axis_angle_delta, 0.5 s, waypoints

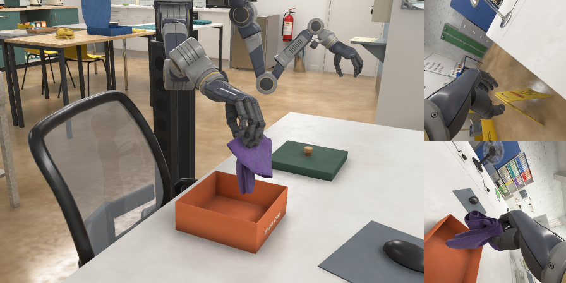R 663 -605 196, 34 -28 -90, 94 19 30, 10, tips 15 44 124, 21 72 125, 4 65 127, -13 63 121, -27 64 109. L 478 414 173, 12 31 -94, -99 -4 -14, 46, tips 15 -17 124, 21 -77 126, 4 -77 125, -13 -78 122, -28 -80 109. Base. Camera 1144 -1313 504, -59 74 -34, 78 63 2

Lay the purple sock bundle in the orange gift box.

right position: 1.9 -0.3 -8.4; rotation: 0.18 -0.98 0.03 2.9; gripper: 0.0; thumb: 0.1 1.3 -0.5; index: 0.0 -0.2 0.0; middle: 0.1 -1.0 -0.4; ring: 0.0 0.0 0.0; little: 0.0 0.0 0.0
left position: 0.0 0.0 0.0; rotation: -1.00 0.02 0.01 0.1; gripper: 4.6; thumb: 0.0 0.1 0.0; index: 0.0 0.0 0.0; middle: 0.0 0.0 0.0; ring: 0.0 0.0 0.0; little: 0.0 0.0 0.0
base: 0.0 0.0 0.0
